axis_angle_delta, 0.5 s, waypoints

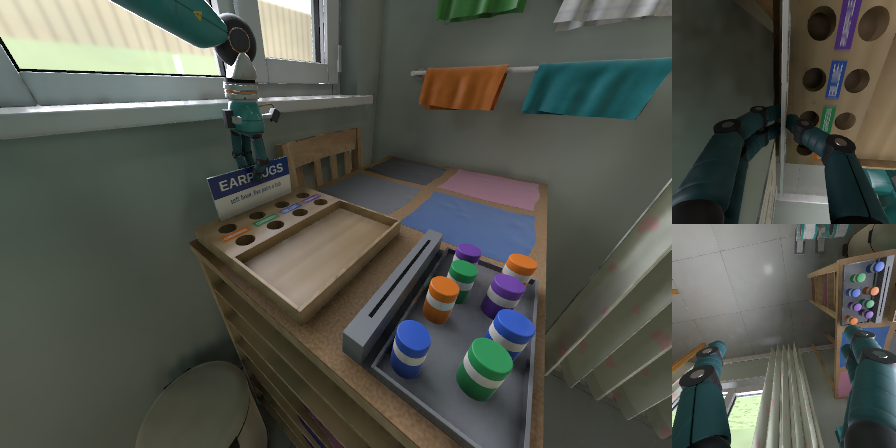R 428 -270 465, 0 0 -100, 0 100 0, 126, tips 0 -75 146, 12 74 147, -12 74 147. L 382 548 110, -2 6 -100, 9 -99 -6, 0, tips 0 8 145, 12 -7 146, -12 -7 147. Base. Head 46 31. Camera 171 64 279, 59 61 -52, 72 -70 0

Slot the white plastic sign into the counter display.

right position: 0.0 0.0 0.0; rotation: -0.49 0.04 -0.87 0.1
left position: 0.0 0.0 -0.8; rotation: 0.60 -0.59 0.53 0.6; thumb: 0.0 -1.7 -0.8; index: 0.0 1.1 -0.5; middle: 0.0 1.4 -0.6
base: 0.0 0.0 0.0
